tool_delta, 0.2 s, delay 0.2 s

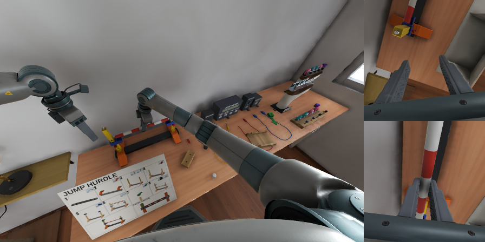R -245 604 483, -30 95 4, 43 17 -89, 19. L -407 441 314, -1 100 0, 82 1 -57, 60. Base. Head -9 48. Camera 789, 0 75 66, 100 0 0

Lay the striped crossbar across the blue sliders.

R502501500500500500481 L500500500500500500500 B500500500
